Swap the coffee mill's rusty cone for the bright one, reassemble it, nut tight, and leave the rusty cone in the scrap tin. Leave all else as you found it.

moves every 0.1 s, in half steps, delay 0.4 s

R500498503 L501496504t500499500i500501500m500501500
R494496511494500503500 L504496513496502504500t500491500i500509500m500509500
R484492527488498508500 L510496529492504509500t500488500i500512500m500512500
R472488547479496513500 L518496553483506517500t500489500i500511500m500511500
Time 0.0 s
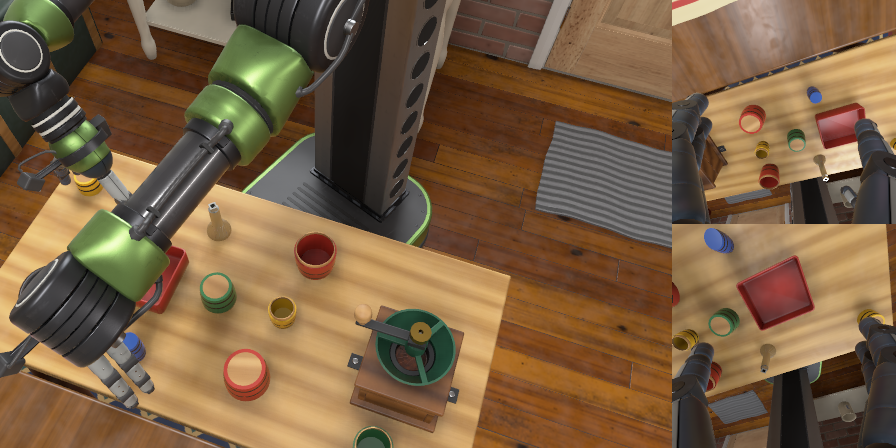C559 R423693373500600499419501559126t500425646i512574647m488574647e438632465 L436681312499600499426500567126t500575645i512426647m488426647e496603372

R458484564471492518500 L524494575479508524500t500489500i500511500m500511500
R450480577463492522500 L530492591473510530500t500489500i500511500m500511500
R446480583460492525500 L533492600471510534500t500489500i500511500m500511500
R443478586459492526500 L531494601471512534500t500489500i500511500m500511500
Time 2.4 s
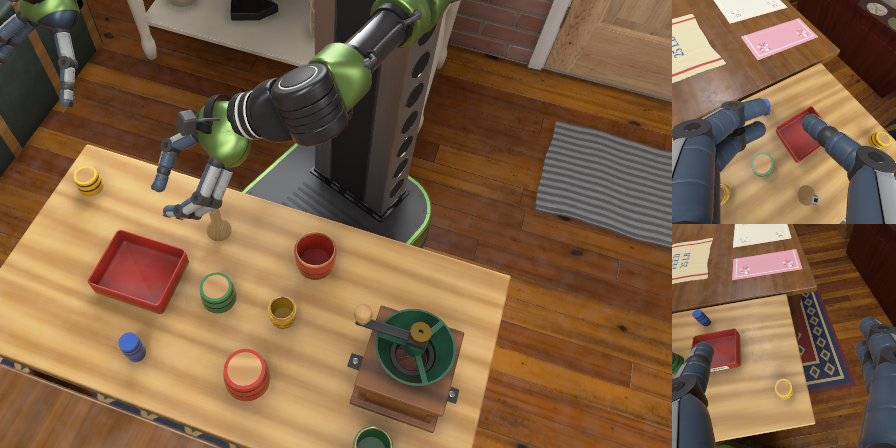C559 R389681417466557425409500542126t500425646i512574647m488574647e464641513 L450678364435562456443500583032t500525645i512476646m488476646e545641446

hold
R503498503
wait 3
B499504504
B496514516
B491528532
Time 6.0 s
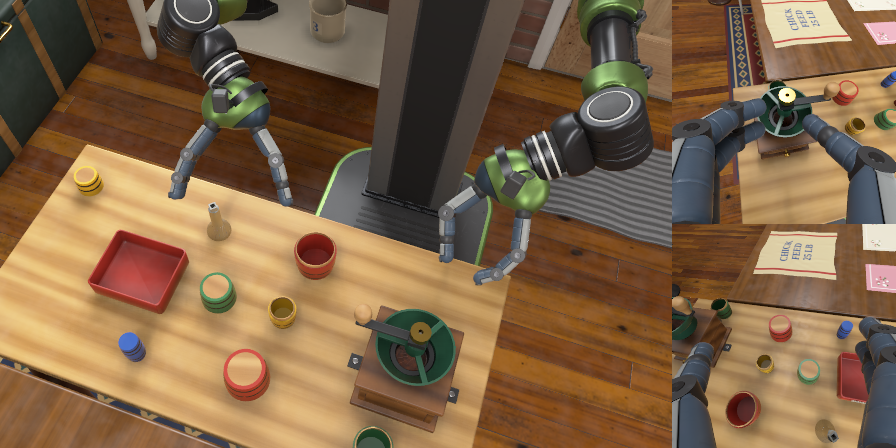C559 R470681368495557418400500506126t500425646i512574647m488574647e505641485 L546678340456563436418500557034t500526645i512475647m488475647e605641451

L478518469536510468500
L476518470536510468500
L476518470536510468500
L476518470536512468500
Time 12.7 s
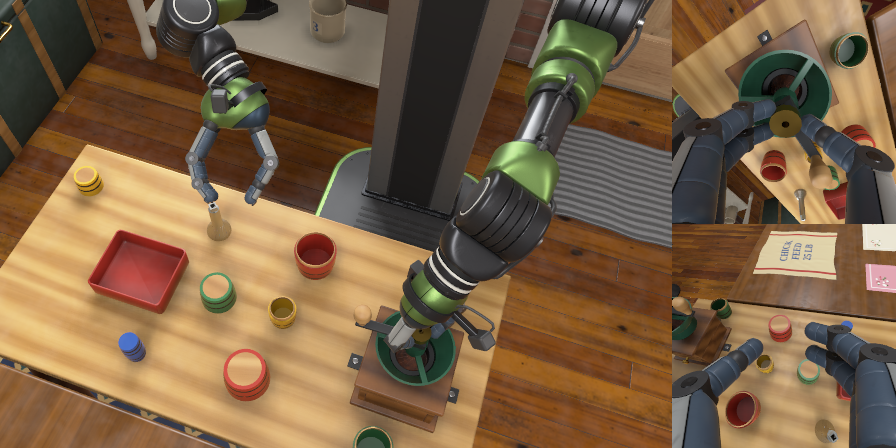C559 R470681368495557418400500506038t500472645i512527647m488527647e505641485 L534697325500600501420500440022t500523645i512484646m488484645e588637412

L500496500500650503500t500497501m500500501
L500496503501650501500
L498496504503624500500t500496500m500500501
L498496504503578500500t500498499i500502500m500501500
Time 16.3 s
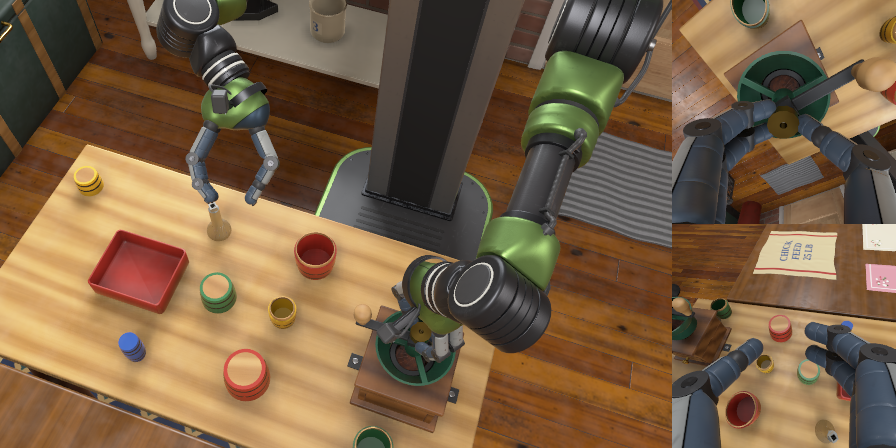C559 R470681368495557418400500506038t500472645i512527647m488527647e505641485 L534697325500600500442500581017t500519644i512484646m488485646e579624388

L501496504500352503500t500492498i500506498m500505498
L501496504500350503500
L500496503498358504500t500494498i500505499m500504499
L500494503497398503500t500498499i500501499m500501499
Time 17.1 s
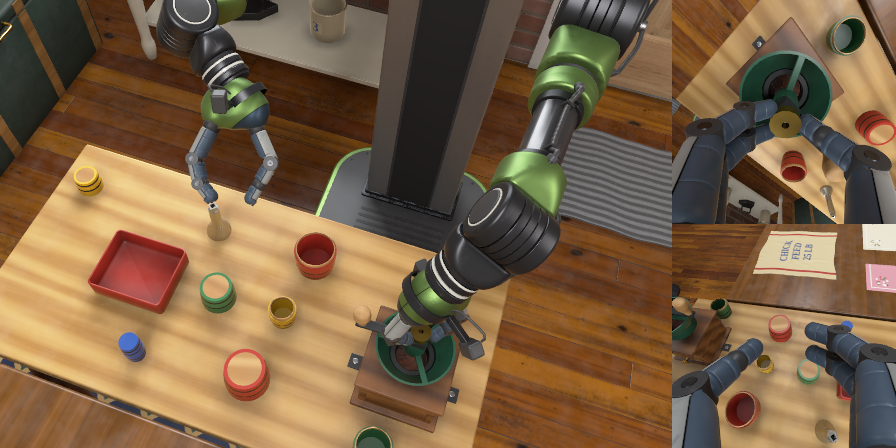C559 R470681368495557418400500506038t500472645i512527647m488527647e505641485 L534697325501600501413501450018t500521645i512485646m488486646e588636410

L500500500499640501500
L499498499500646503500
L499498499500648503500t500501500i500502500m500501501
L500496500501650501500t500498500
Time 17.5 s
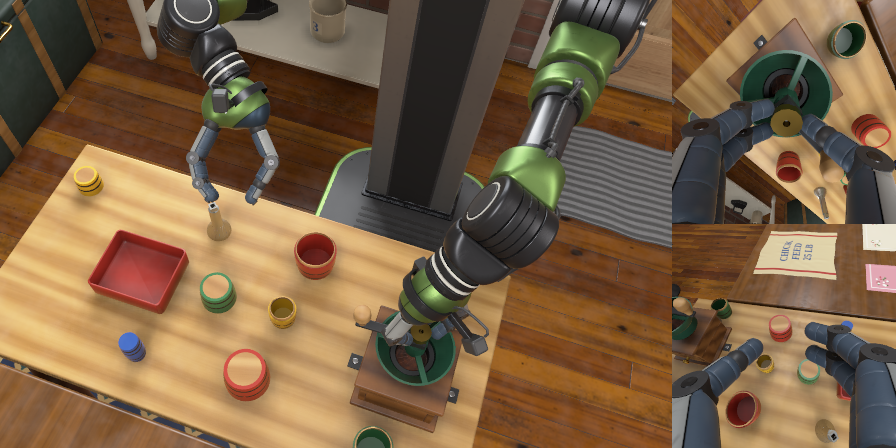C559 R470681368495557418400500506038t500472645i512527647m488527647e505641485 L534697325501600500408501462024t500524645i512482646m488483646e588637411

L500496503503642500500
L498494504503602500500t500496500
L498496504503550500500t500500501
L501496504503476500500t500497499i500503499m500504499
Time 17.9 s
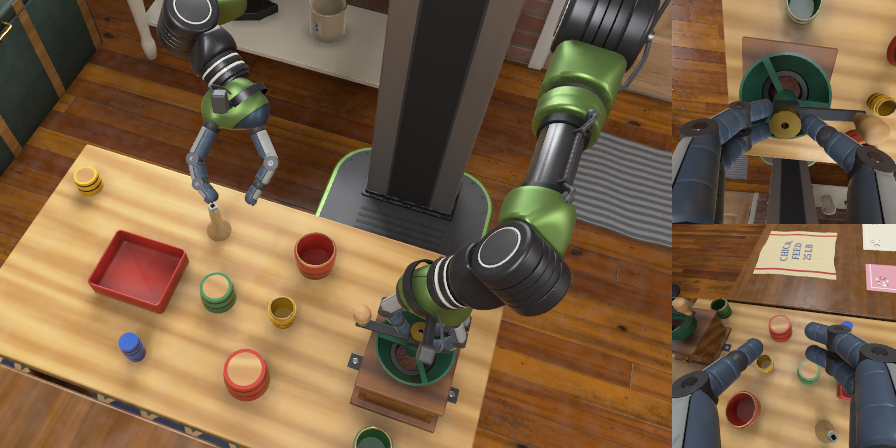C559 R470681368495557418400500506038t500472645i512527647m488527647e505641485 L534697325501600499405501531025t500524645i512482646m488482646e585632399

L503498503501416499500t500495498i500506498m500506498
L503498503500376500500t500493497i500506498m500507497
L501498504501358501500t500495498m500505498
L501496504500352503500t500494498m500505498
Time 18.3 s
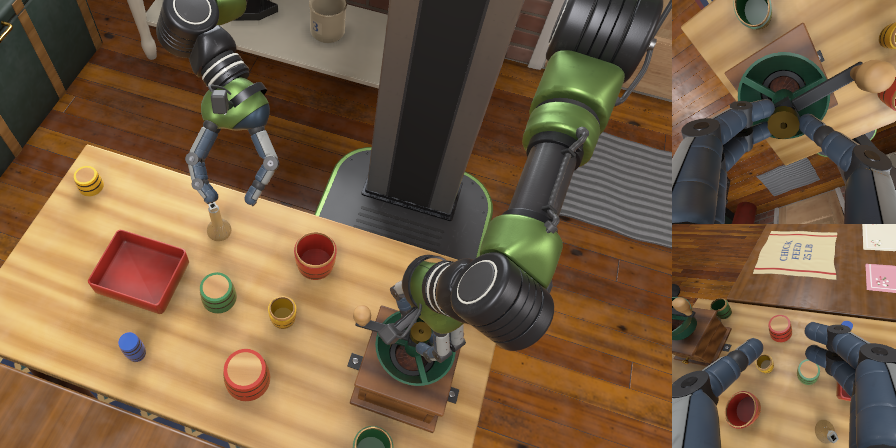C559 R470681368495557418400500506038t500472645i512527647m488527647e505641485 L534697325500600499440500580022t500522645i512483646m488483647e580625389

L501496504500350503500t500493498i500505498m500506498
L501496504499350501500i500506498
L500496506497358503500t500494498i500504499m500504499
L498496504496398504500t500498500i500501500m500501500
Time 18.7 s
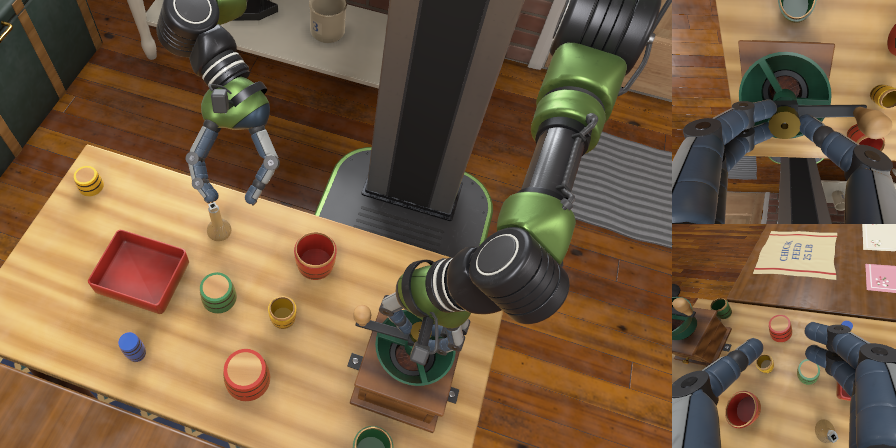C559 R470681368495557418400500506038t500472645i512527647m488527647e505641485 L534697325501600500404501529019t500521644i512485646m488485646e584631397

L498496504496450504500t500501500i500499500m500499500
L500496503499522501500t500502500i500497500m500497500
L500498503500582500500
L500498500500624500500
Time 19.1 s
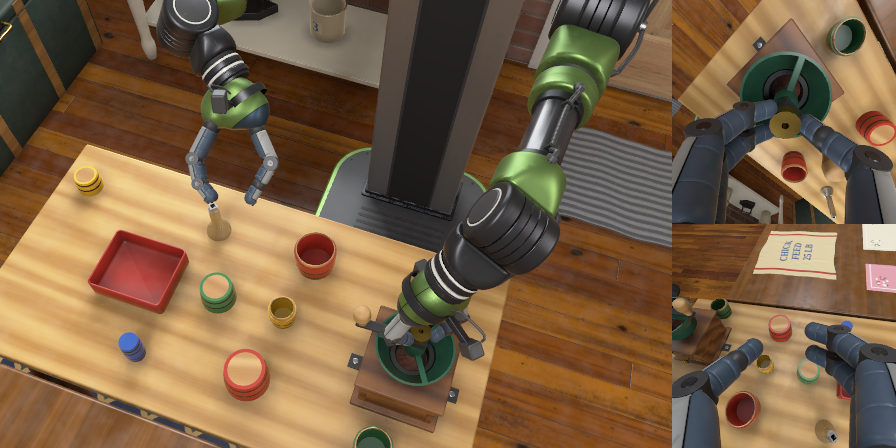C559 R470681368495557418400500506038t500472645i512527647m488527647e505641485 L534697325501600501413502451019t500521644i512485646m488485646e588636410

L499500499499642501500
L499498499500648503500
L500496500500648503500t500501501i500499501m500499501
L500496500501648501500t500498500i500501500m500502500
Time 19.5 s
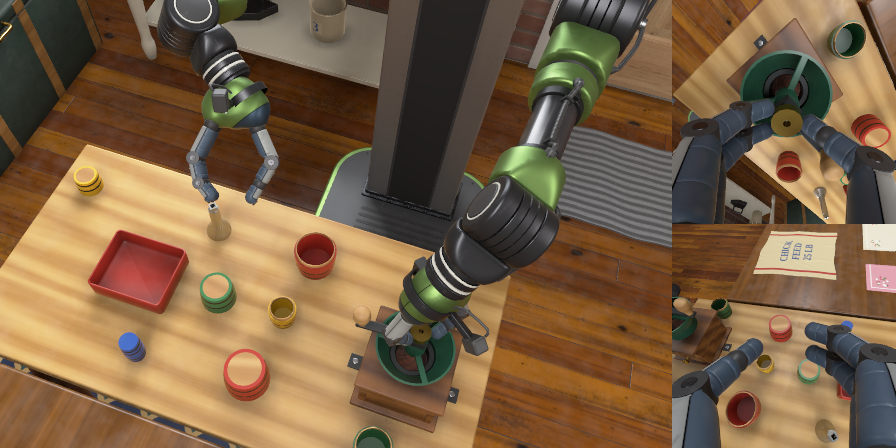C559 R470681368495557418400500506038t500472645i512527647m488527647e505641485 L534697325501600500411501454023t500524645i512483646m488483646e588637411

L500496503501640501500t500494499i500505499m500505499
L498496504503602500500t500489496i500508497m500508497
L498496504503550500500t500490497i500507498
L500496503501476499500i500509498m500507498
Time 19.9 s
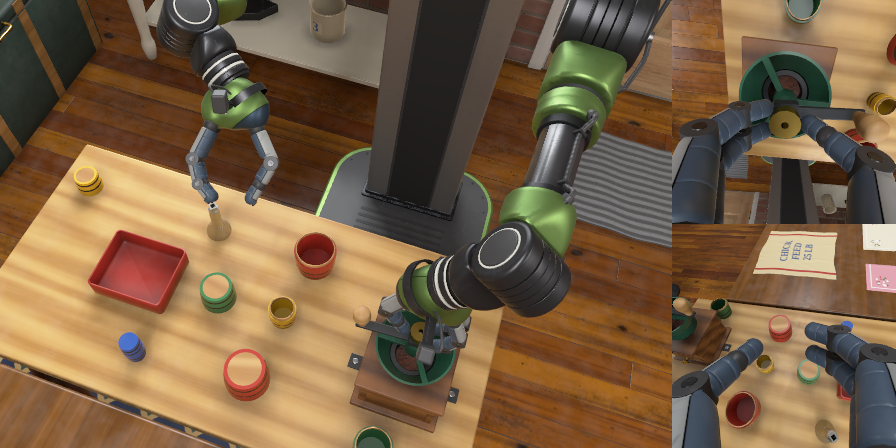C559 R470681368495557418400500506038t500472645i512527647m488527647e505641485 L534697325501600499409501541025t500524645i512482646m488482647e585632399

L501496501500416500500i500509497
L501496501500376500500i500509497
L501496501499358501500
L500496503500354503500
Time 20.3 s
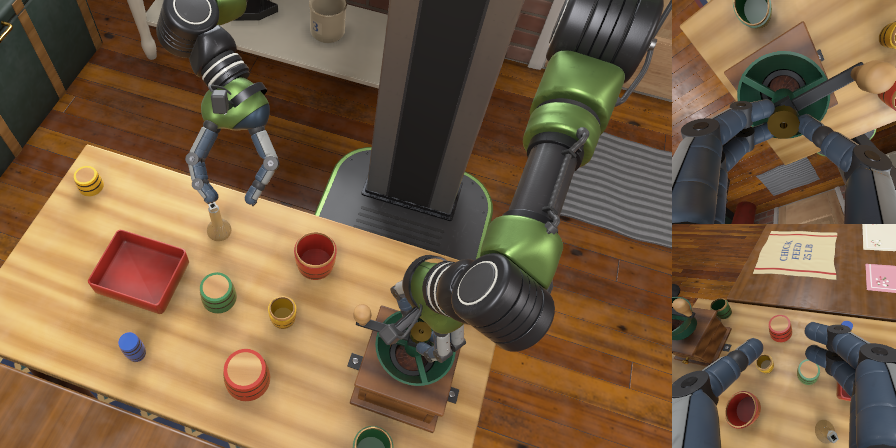C559 R470681368495557418400500506038t500472645i512527647m488527647e505641485 L534697325500600500440500580019t500520644i512483646m488485646e580625389

L500496503500352503500
L500496503500352503500
L500494503497358503500t500494498i500506498m500504498
L500494503497398503500t500498499i500502499m500501499
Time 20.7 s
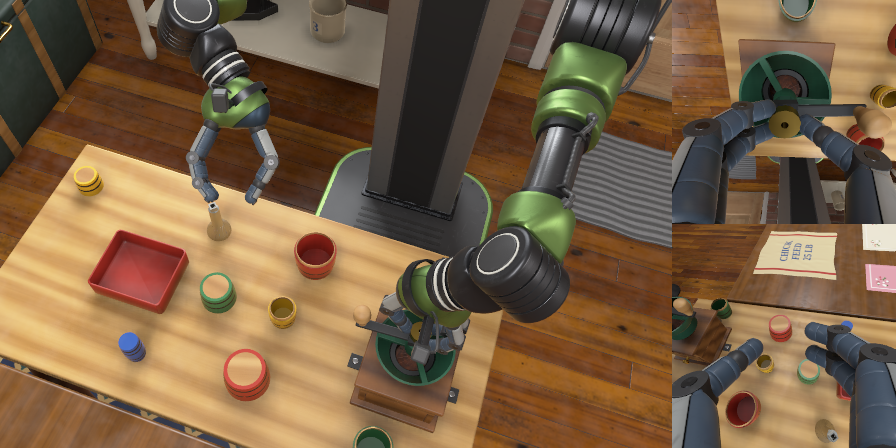C559 R470681368495557418400500506038t500472645i512527647m488527647e505641485 L534697325501600500407501538019t500521644i512484646m488486646e584631397

L500494503497450503500t500501500i500499500m500499500
L501496501499524501500t500502500i500498500m500498500
L501498501499584499500t500502500i500498500m500498500
L503500500499624499500m500498500
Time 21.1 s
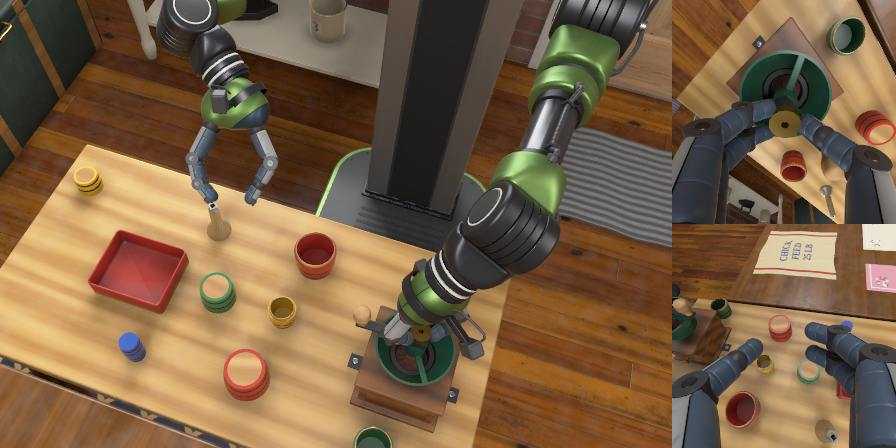C559 R470681368495557418400500506038t500472645i512527647m488527647e505641485 L534697325501600502409502458019t500521645i512484646m488486646e588636410

L500500500499642501500
L499498499500648503500i500499500
L499498501500648503500t500502501i500502501m500501501
L499496501501650501500t500498500i500502500m500501500
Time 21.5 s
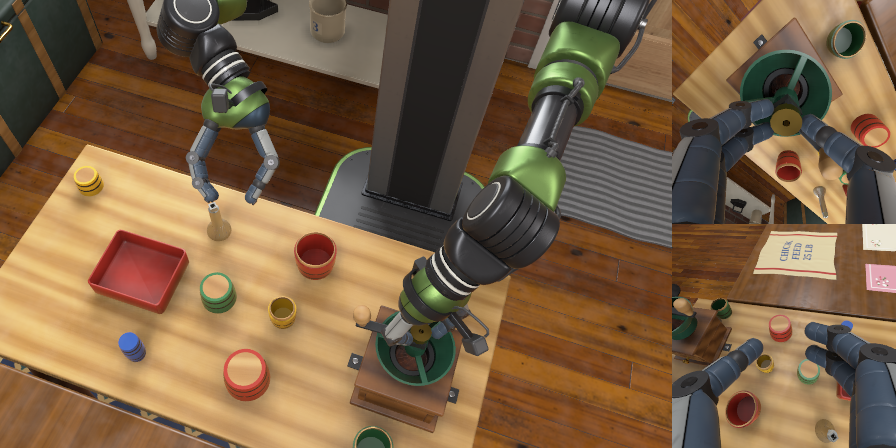C559 R470681368495557418400500506038t500472645i512527647m488527647e505641485 L534697326501600501408501461024t500524645i512482646m488484646e588637411

L500496503503642500500t500494499i500505499m500504499
L500494503503602500500t500498500i500501500m500501500
L500496503503556500500t500501500
Lt500497499i500503499m500503499
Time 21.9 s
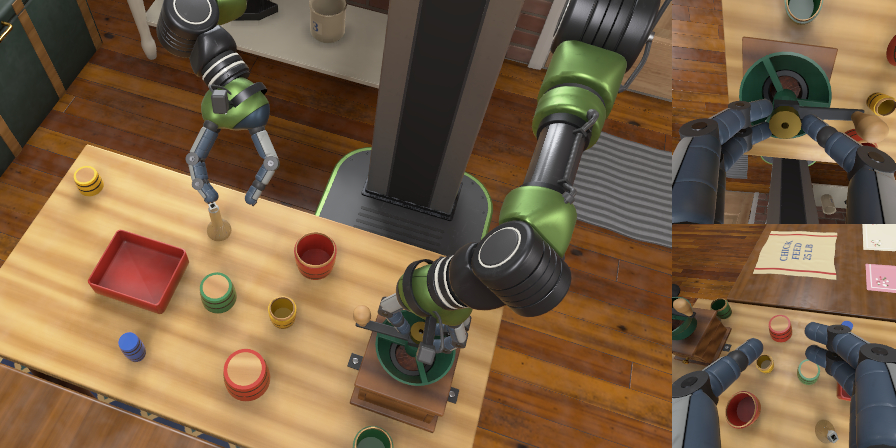C559 R470681368495557418400500506038t500472645i512527647m488527647e505641485 L534697325501600499409501540025t500525645i512482647m488483646e585632399

Lt500493498i500507498m500506498
Lt500490497i500509497m500507497
Lm500507498
Li500509497m500507498
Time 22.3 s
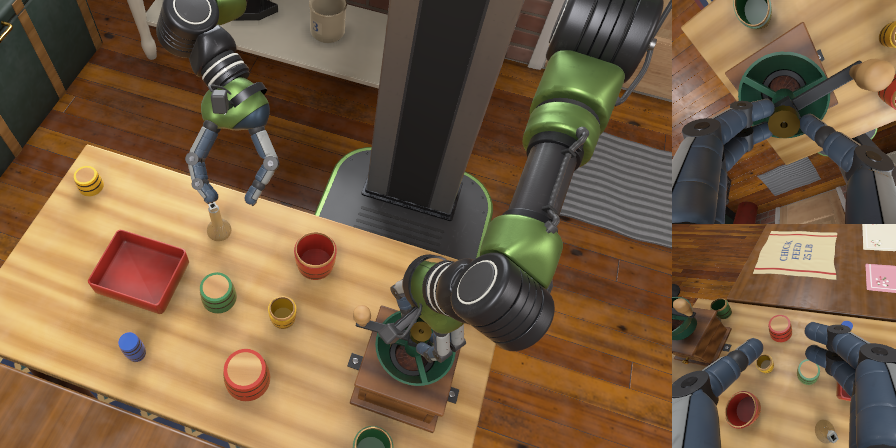C559 R470681368495557418400500506038t500472645i512527647m488527647e505641485 L534697325500600500442500582023t500523645i512483647m488484646e580625389

hold
hold
Lt500495499i500506498m500505499
L500496503
hold
L500496503m500505498
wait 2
L500496503500454500500
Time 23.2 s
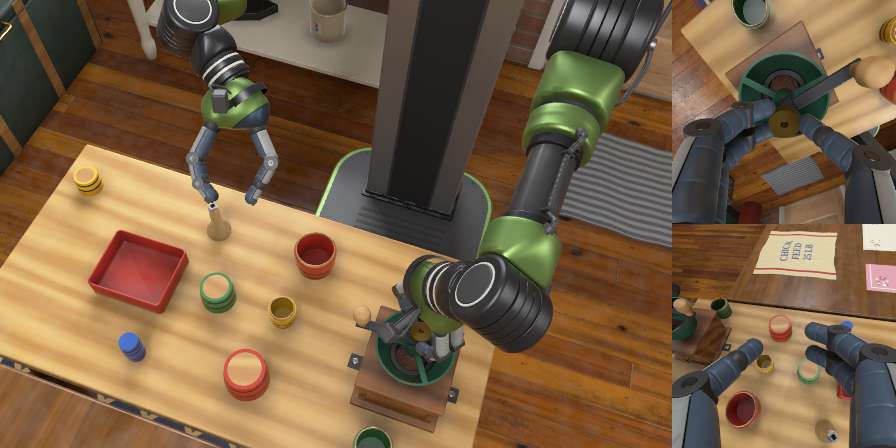C559 R470681368495557418400500506038t500472645i512527647m488527647e505641485 L534697325500600500443500582019t500521645i512484647m488485646e579624388

L500496503500408500500
L501496501499372501500
L500496503500358503500
L500496503500354503500
L500496503500352503500
L500496503500352503500t500493498i500507498m500506498
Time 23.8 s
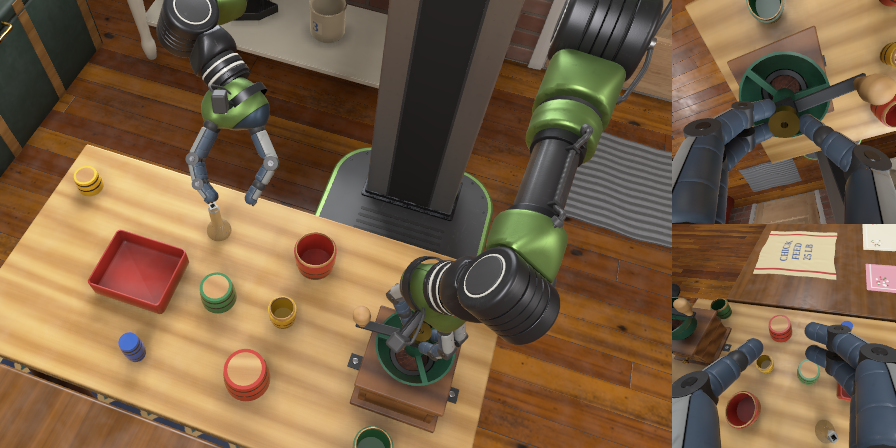C559 R470681368495557418400500506038t500472645i512527647m488527647e505641485 L534697325501600500429501570019t500521645i512484647m488485646e581626391

L500496503497358503500t500496499i500504499m500504499
L499496501497398503500t500499500i500501500m500501500
L499496501497452503500t500501500i500499500m500499500
L499498501499524501500t500502500i500498500m500498500
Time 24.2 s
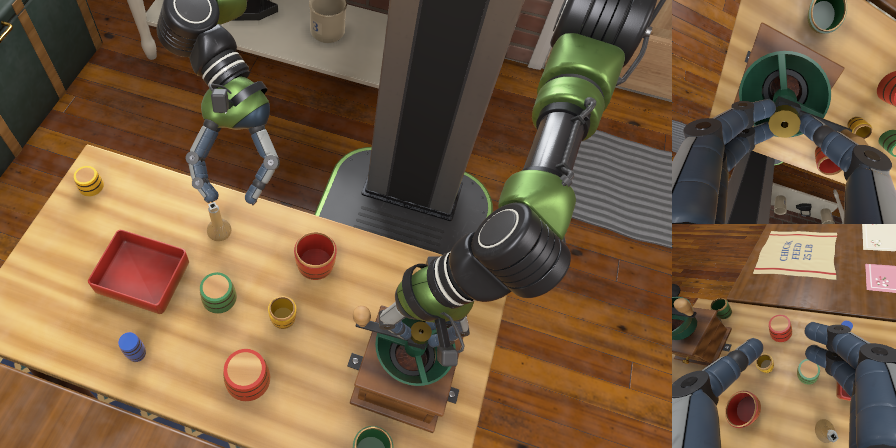C559 R470681368495557418400500506038t500472645i512527647m488527647e505641485 L534697325501600501401501487019t500521645i512484647m488485646e586634404

L500500503500584500500t500503500i500497500m500497500
L501500501500624500500
L500498500499642501500t500500499i500496500m500496500
L499498499500648503500t500499500m500496500
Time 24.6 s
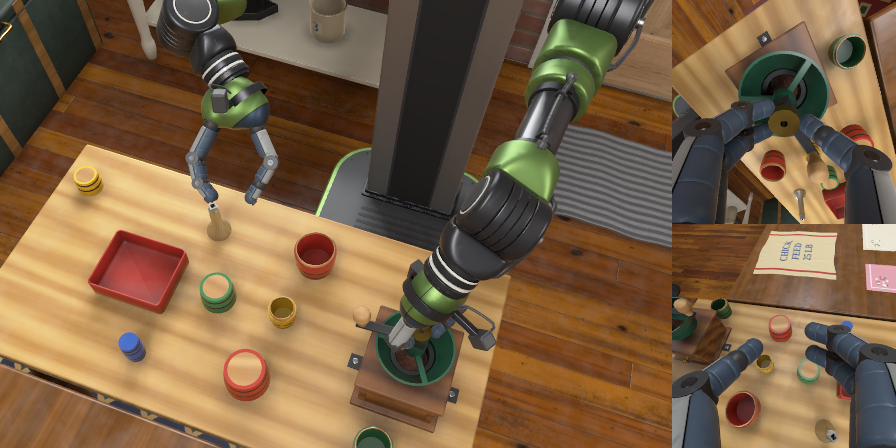C559 R470681368495557418400500506038t500472645i512527647m488527647e505641485 L534697325500600500420500440022t500522645i512483647m488483647e588637412

L499496501501648501500t500497501i500504500m500503500
L499496501501650501500t500497501m500504500
L498496504503642500500t500496501
L498496504503602500500t500498499i500502499
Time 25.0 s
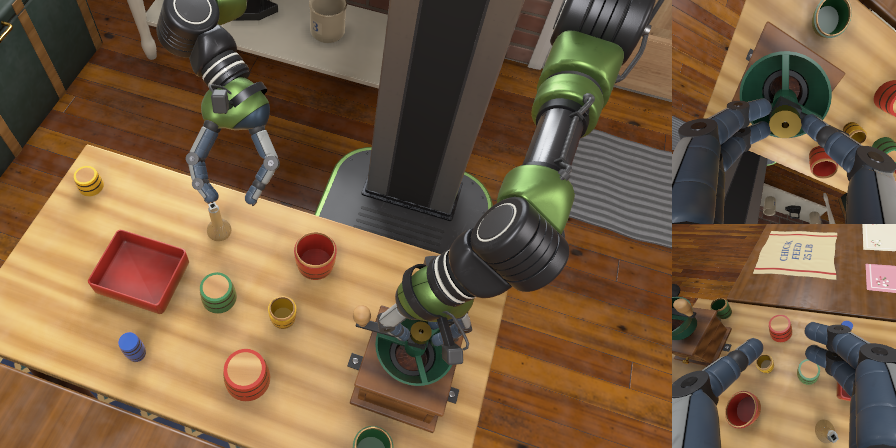C559 R470681368495557418400500506038t500472645i512527647m488527647e505641485 L534697325501600500400501500027t500524645i512479647m488480647e587635406

L500496506503550500500t500494497i500504498m500504498
L501496504503476500500t500491496i500506497m500507497
L503496503501416501500
L503496503501376501500t500494498i500504498m500506498
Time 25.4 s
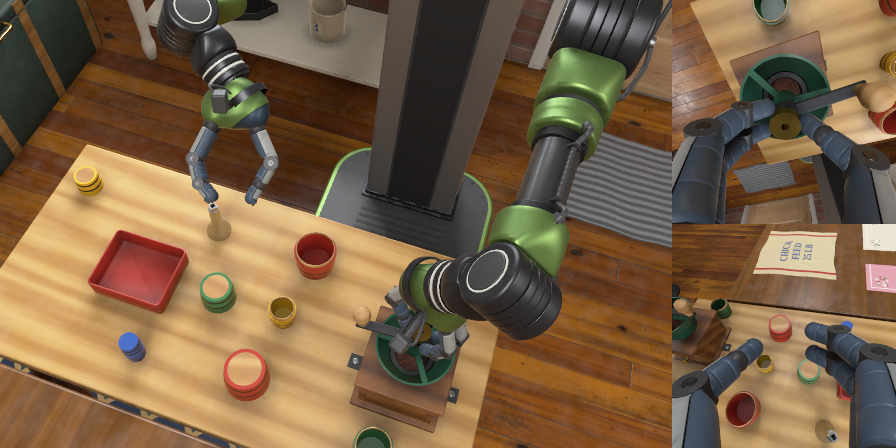C559 R470681368495557418400500506038t500472645i512527647m488527647e505641485 L534697325500600499431501572022t500522646i512483647m488483647e581627392

L504496504501358501500t500494498i500504499m500507498
L503496506501352501500t500493498i500505499m500508498
L503496506500350503500t500491497m500508497
L500496506499350501500i500505498
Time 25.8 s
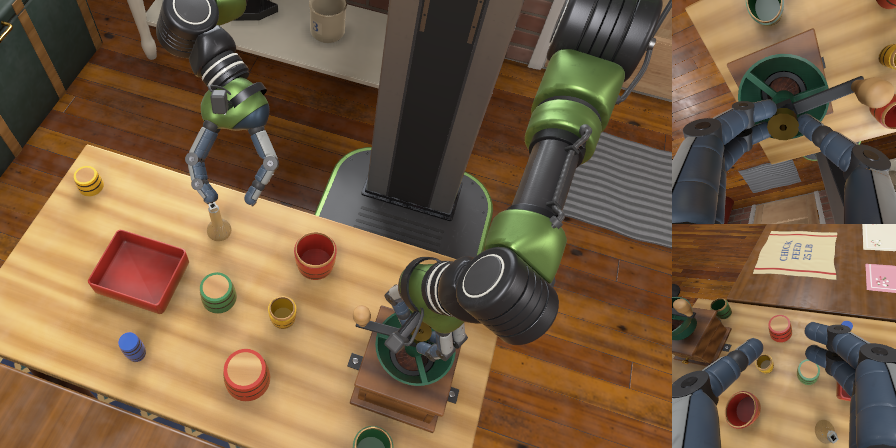C559 R470681368495557418400500506038t500472645i512527647m488527647e505641485 L534697324500600500423501563019t500520645i512485646m488483646e581626391

L500496506497358503500t500493498i500504499m500506498
L498494504496396504500t500498500i500501500m500502500
L498496504497450505500t500501500i500499500m500499500
L498496504497522503500t500502500i500498500m500498500
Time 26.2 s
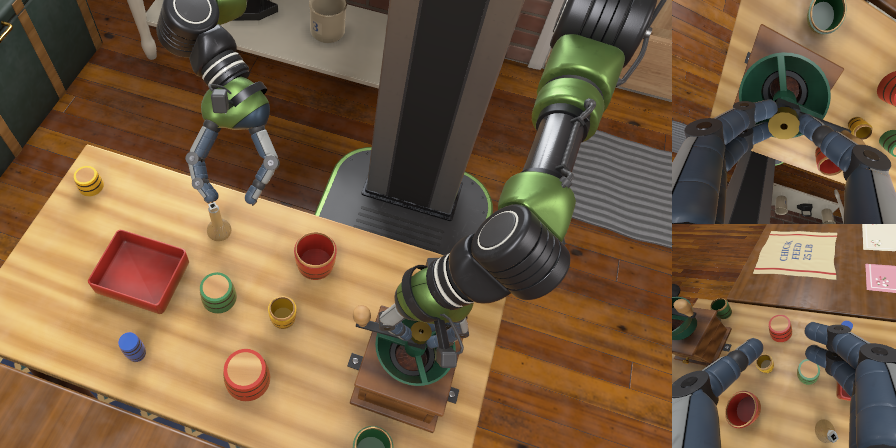C559 R470681368495557418400500506038t500472645i512527647m488527647e505641485 L534697325501600501401501488019t500520645i512486646m488484646e586634404

L500498503500582500500t500503500i500497500m500497500
L499498501499622499500
L499498499500642500500
L499498499500648503500t500499500i500498500m500498500
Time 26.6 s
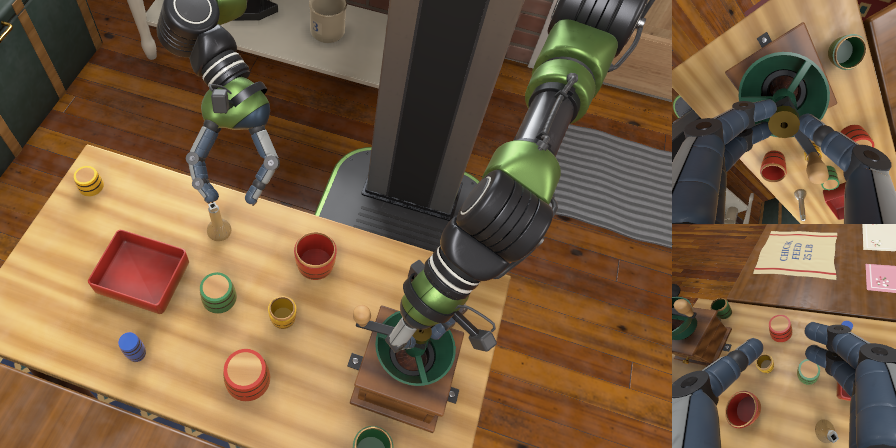C559 R470681368495557418400500506038t500472645i512527647m488527647e505641485 L534697325500600500420500440021t500522645i512484646m488482647e588637412

L500496500501650501500t500496500i500502500m500503500
L499496501501648501500m500504500
L500496503501642501500t500498500
L498496504503602500500t500497499m500501499
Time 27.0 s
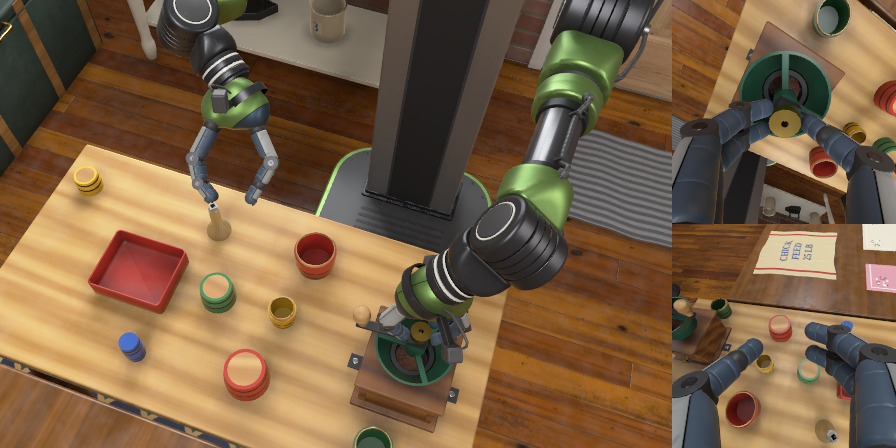C559 R470681368495557418400500506038t500472645i512527647m488527647e505641485 L534697325502600500400502500026t500524645i512482646m488480647e587635406

L500496503503550500500t500494498i500503499m500504498
L500496503503476500500t500491496i500506497m500507497
L503498503500416500500t500494498i500505498m500506498
L503496503500376500500i500504499m500507498
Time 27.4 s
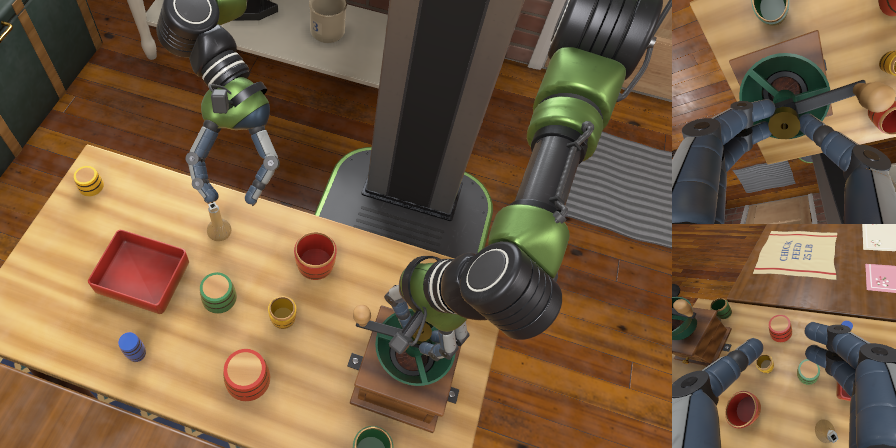C559 R470681368495557418400500506038t500472645i512527647m488527647e505641485 L534697325500600499431501572021t500522645i512484646m488482647e581627392

L503496503501358501500
L501496504500352503500t500493498i500504499m500507498
L501496504500350503500t500492498i500505499m500508498
L501496504500350503500t500491497i500505498m500508497
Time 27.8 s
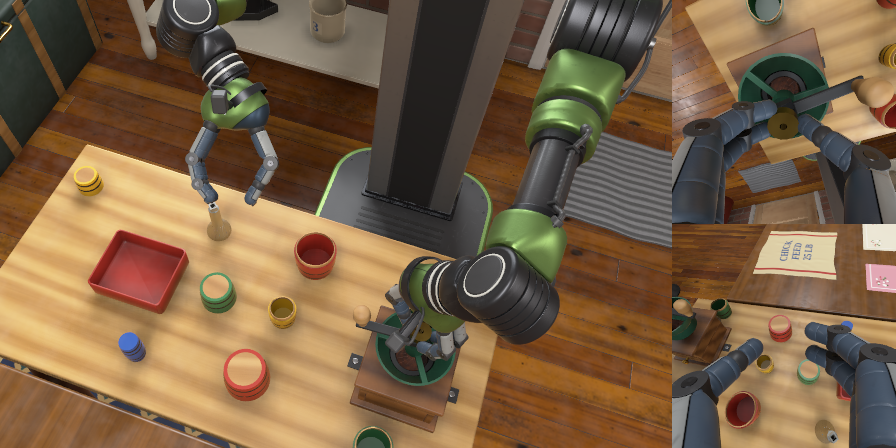C559 R470681368495557418400500506038t500472645i512527647m488527647e505641485 L534697325501600499423501563019t500520644i512485645m488482646e581626391

L500496506498358504500t500493498i500504499m500506498
L498496504497398503500t500498499i500501499m500502499
L498496504497452503500t500501500i500499500m500499500
L498496504497524500500t500502500i500497500m500497500
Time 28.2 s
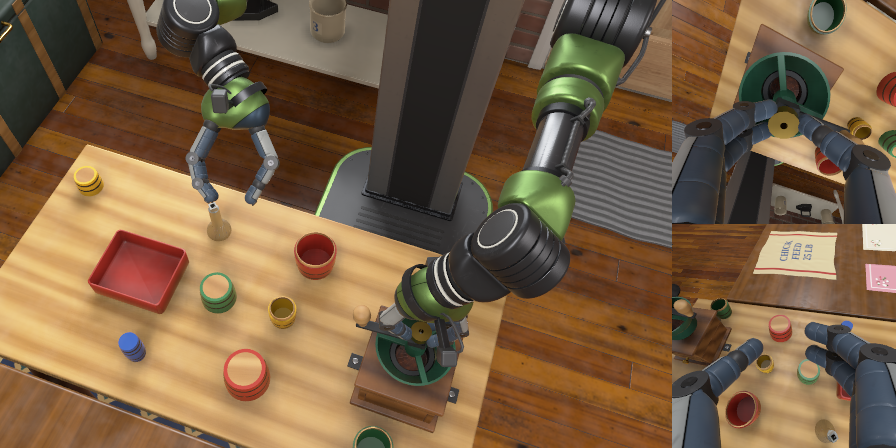C559 R470681368495557418400500506038t500472645i512527647m488527647e505641485 L534697325501600501401501487018t500520645i512486646m488483646e586634404

L500498503497584500500t500502500m500497500
L500500500499622499500
L500500500500640500500i500499500
L499498499501646501500
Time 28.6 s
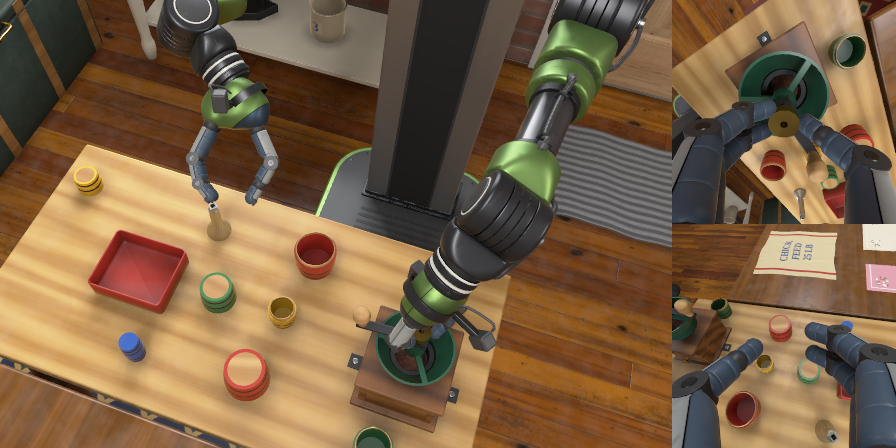C559 R470681368495557418400500506038t500472645i512527647m488527647e505641485 L534696325500600501420500440021t500521645i512484646m488482646e588637412

L500496500501650501500t500497501i500499501m500503501
L500496500501650501500
L500496503501642501500t500496500m500503500
L498496504503602500500t500497499i500503499m500502499
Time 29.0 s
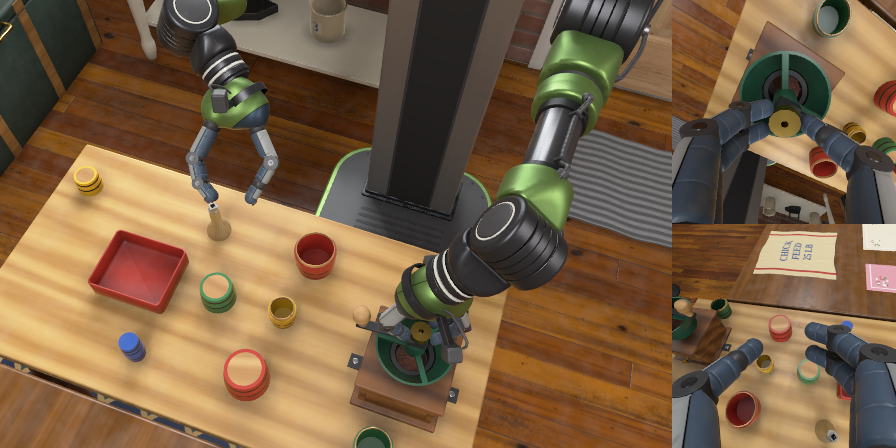C559 R470681368495557418400500506038t500472645i512527647m488527647e505641485 L534697325502600500400502500025t500523645i512482646m488480646e587635406

Lt500493497i500506498m500504498
L501496501503522500500t500491496i500508497m500507497
Lm500508497
Lt500495499i500505499m500507498
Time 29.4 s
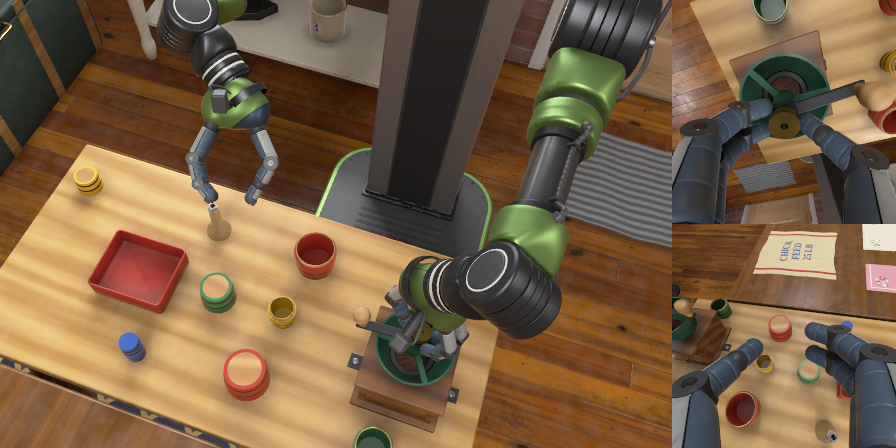C559 R470681368495557418400500506038t500472645i512527647m488527647e505641485 L534697325500600499431501572022t500521646i512481647m488482647e581627392

L501496501m500506498
hold
Lt500494498
L501496501500476500500
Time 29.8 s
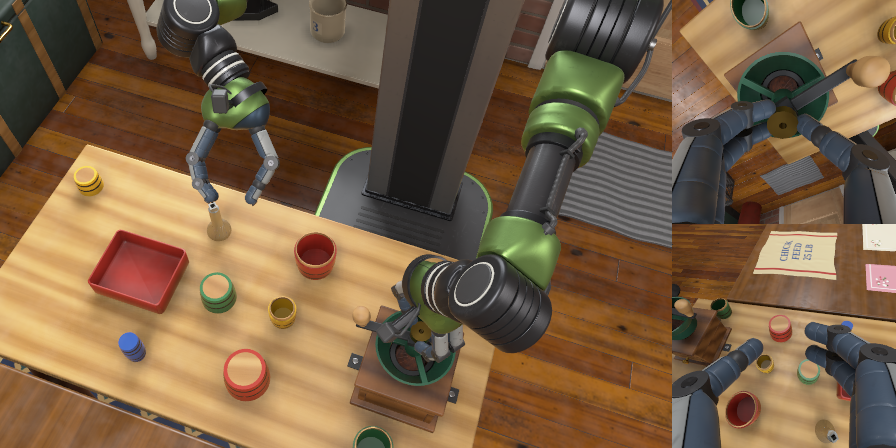C559 R470681368495557418400500506038t500472645i512527647m488527647e505641485 L534697325500600500443500583018t500519644i512484646m488483646e579624388

L501496501500432500500
L501496501500390500500
L501496501499364501500
L501496504499354501500
L501496504500352503500
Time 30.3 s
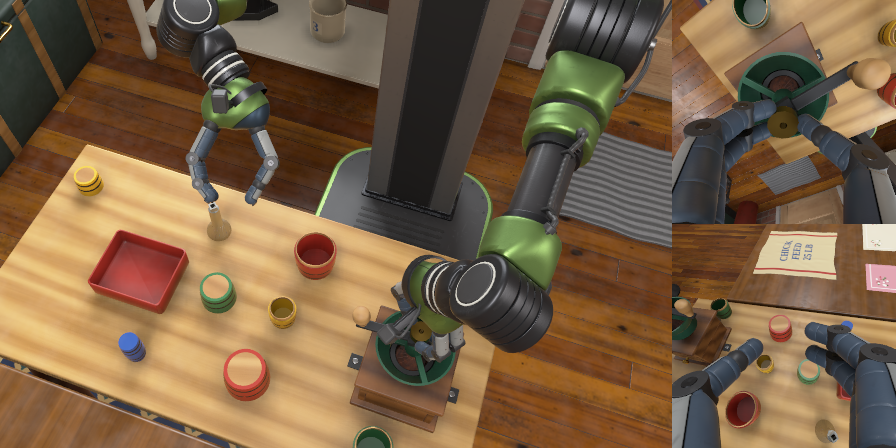C559 R470681368495557418400500506038t500472645i512527647m488527647e505641485 L534697325500600500439500579018t500519645i512485646m488483646e579624388

L501496504500352503500t500493497m500506498
L500496503498352504500t500492497i500505498
L500496503497378503500t500496499i500503499m500503499
L500496503497422503500t500500501i500499500m500499500
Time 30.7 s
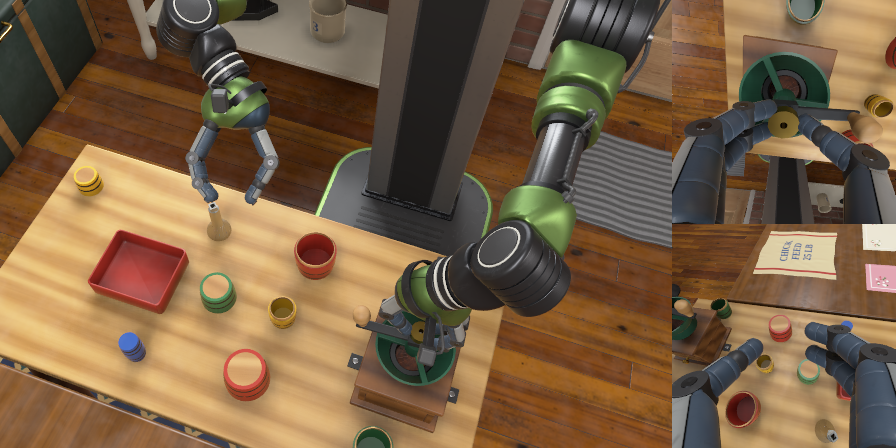C559 R470681368495557418400500506038t500472645i512527647m488527647e505641485 L534697325501600500404501528018t500520645i512485646m488483646e585632399

L500496503499488501500t500502500i500498500m500498500
L500498503499556499500t500503500i500497500m500497500
L501500501499606499500i500497500m500497500
L501500501499634499500t500502500i500498500
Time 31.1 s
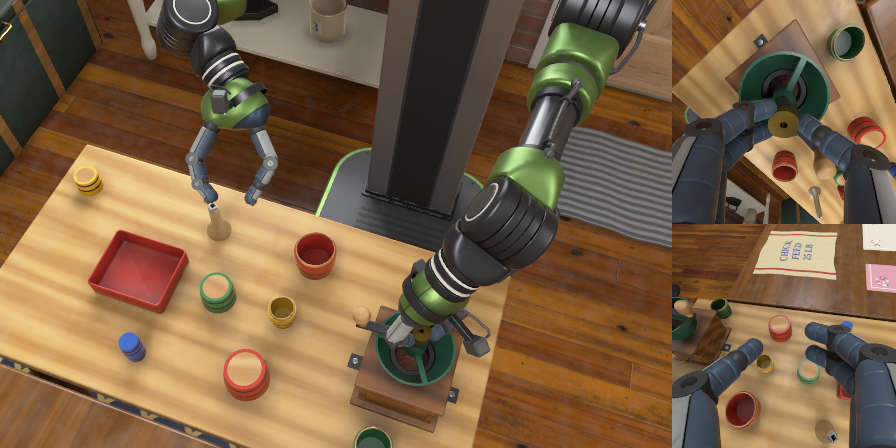C559 R470681368495557418400500506038t500472645i512527647m488527647e505641485 L534697325500600501417501445019t500520645i512485646m488484646e588637411

L500498500499646501500
L499498501500650503500
L499498501501650501500t500496500i500503500m500504500
L499496501503650500500
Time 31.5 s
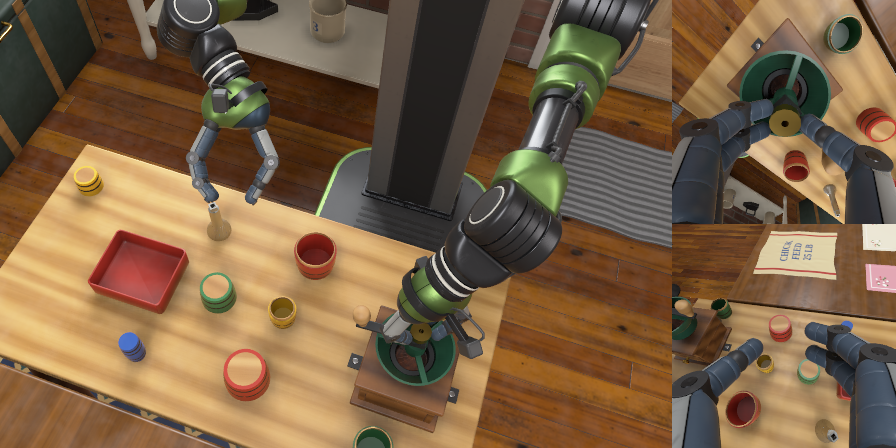C559 R470681368495557418400500506038t500472645i512527647m488527647e505641485 L534697325501600500405501470025t500523645i512481646m488480646e588636409

L500496503503624500500t500495500i500502500
L501496504503578500500t500498499m500500499
L501496504503512500500t500495498i500503499m500503499
L503498503503444500500t500492497i500506498m500506498
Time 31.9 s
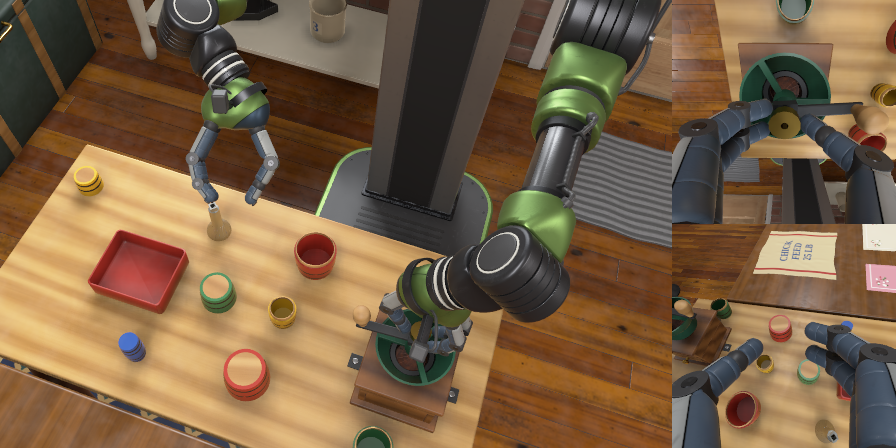C559 R470681368495557418400500506038t500472645i512527647m488527647e505641485 L534697325501600498413501550024t500522645i512482646m488481646e584631398

L501496501500392500500t500492497i500507498m500507498
L503496503500364500500t500494499i500504499
L503496503500354503500t500494498i500504499
L503496503500352503500t500492497i500505498
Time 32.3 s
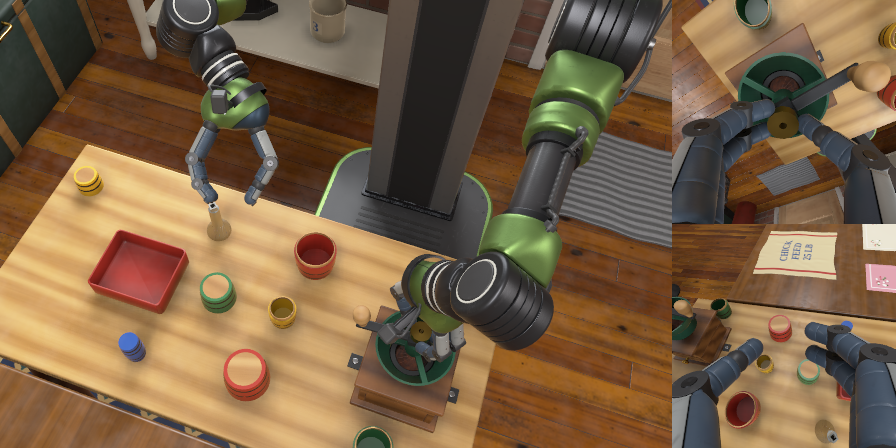C559 R470681368495557418400500506038t500472645i512527647m488527647e505641485 L534697325500600500438500578020t500520645i512484646m488482646e580625389

L501496504500350503500t500491497i500506498m500506498
L501496504500350503500t500490497
L500496503497376503500t500495499i500503499m500503499
L498496504496422504500t500501500i500499500m500499500
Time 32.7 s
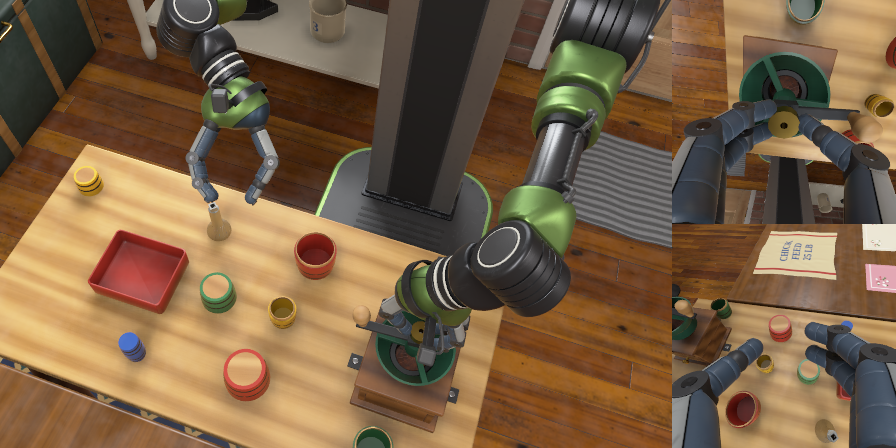C559 R470681368495557418400500506038t500472645i512527647m488527647e505641485 L534697325501600500402501518018t500520645i512485646m488484646e585631399

L500496503497488503500t500502500i500498500m500498500
L500498503497556500500t500503500i500497500m500497500
L501498501499606499500
L500500500500634500500m500498500
